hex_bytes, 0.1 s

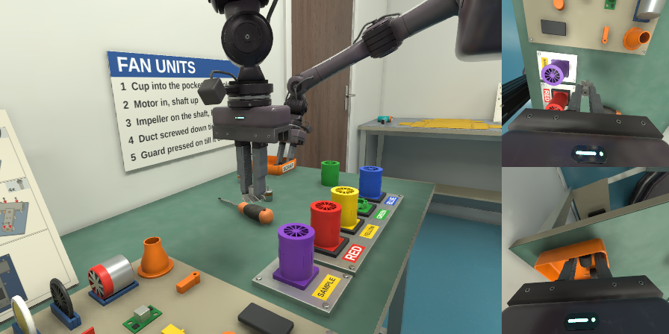R 108 259 1034, -25 94 -23, 67 0 -75, 34. L -3 144 437, 0 100 0, -81 0 58, 14. Base. Camera 281, -1 25 97, 100 4 0

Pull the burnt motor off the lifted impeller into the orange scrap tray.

800800800800800800B21800800800800800800F03800800800
